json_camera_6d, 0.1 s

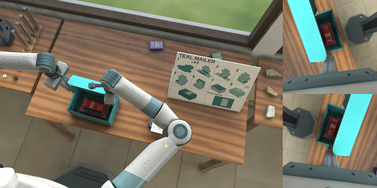R -149 31 1257, -11 34 94, 11 -93 35, 0. L -373 -28 1282, 11 40 91, -43 84 -31, 0. Base. Camera 1368, 0 -37 -93
{"right": {"position": [-0.149, 0.031, 1.257], "rotation": [-0.988, -0.142, -0.061, 0.112, -0.930, 0.349], "gripper": 0.000}, "left": {"position": [-0.373, -0.028, 1.282], "rotation": [0.894, 0.360, -0.267, -0.434, 0.844, -0.315], "gripper": 0.000}, "base": [0.000, 0.000, 0.000]}

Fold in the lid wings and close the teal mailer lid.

{"right": {"position": [-0.103, 0.026, 1.254], "rotation": [-0.988, -0.136, -0.071, 0.104, -0.933, 0.345], "gripper": 0.000}, "left": {"position": [-0.411, -0.056, 1.289], "rotation": [0.889, 0.366, -0.276, -0.442, 0.841, -0.311], "gripper": 0.000}, "base": [0.000, 0.000, 0.000]}
